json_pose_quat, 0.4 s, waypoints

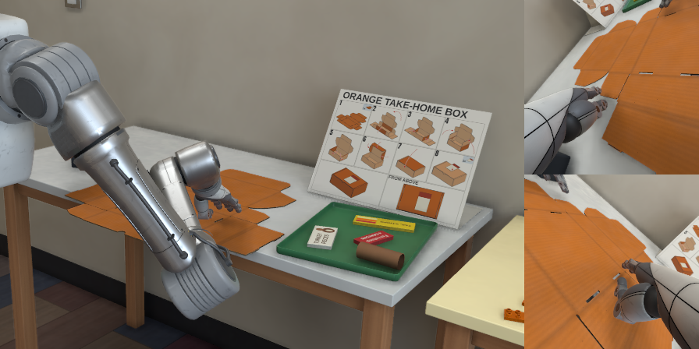R 548 -167 769, 2 3 -100, 95 30 3, 53, tips 29 91 94, 29 155 104, 5 166 110, -19 156 105. L 636 274 786, -11 7 -99, -79 60 13, 39, tips 30 -105 101, 29 -155 105, 5 -166 110, -19 -154 108. Base. Camera -625 -1091 1394, 79 53 -31, 57 -82 4
{"right": {"position": [0.548, -0.167, 0.769], "rotation": [0.001, -0.593, -0.805, -0.017], "gripper": 0.053, "thumb": [0.029, 0.091, 0.094], "index": [0.029, 0.155, 0.104], "middle": [0.005, 0.166, 0.110], "ring": [-0.019, 0.156, 0.105]}, "left": {"position": [0.636, 0.274, 0.786], "rotation": [0.034, 0.445, -0.893, -0.054], "gripper": 0.039, "thumb": [0.030, -0.105, 0.101], "index": [0.029, -0.155, 0.105], "middle": [0.005, -0.166, 0.110], "ring": [-0.019, -0.154, 0.108]}, "base": [0.000, 0.000, 0.000]}

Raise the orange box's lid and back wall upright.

{"right": {"position": [0.517, -0.088, 0.748], "rotation": [-0.031, -0.404, -0.911, -0.076], "gripper": 0.054, "index": [0.028, 0.155, 0.104], "middle": [0.005, 0.165, 0.110]}, "left": {"position": [0.706, 0.280, 0.752], "rotation": [-0.028, 0.402, -0.913, 0.063], "index": [0.029, -0.154, 0.105], "middle": [0.005, -0.165, 0.110], "ring": [-0.020, -0.157, 0.104]}}
